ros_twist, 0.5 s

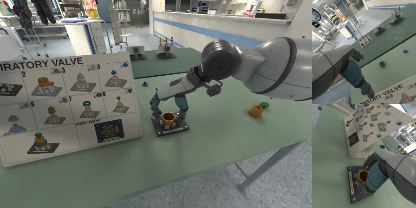R 585 -160 51, 0 0 -100, 57 82 0, 64, tips 21 16 153, 30 100 155, 5 100 154. L 769 190 355, 0 1 -100, -100 0 0, 119, tips 21 14 152, 30 -130 154, 6 -130 154. Base. Camera 264 -23 380, 76 -21 -62, -27 -96 0

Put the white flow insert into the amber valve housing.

right_twist: {linear: {x: 0.000, y: -0.001, z: 0.076}, angular: {x: 0.00, y: 0.00, z: 0.00}}
right_gripper: {position: 0.064}
right_thumb: {thumb_x: 0.000, thumb_y: 0.000, thumb_z: 0.000}
right_index: {index_x: 0.000, index_y: 0.000, index_z: 0.000}
right_middle: {middle_x: 0.000, middle_y: 0.000, middle_z: 0.000}
left_twist: {linear: {x: 0.000, y: 0.000, z: 0.000}, angular: {x: 0.00, y: 0.00, z: 0.00}}
left_gripper: {position: 0.119}
left_thumb: {thumb_x: 0.000, thumb_y: 0.000, thumb_z: 0.000}
left_index: {index_x: 0.000, index_y: 0.000, index_z: 0.000}
left_middle: {middle_x: 0.000, middle_y: 0.000, middle_z: 0.000}
cmd_vel: {linear: {x: 0.000, y: 0.000}, angular: {z: 0.000}}
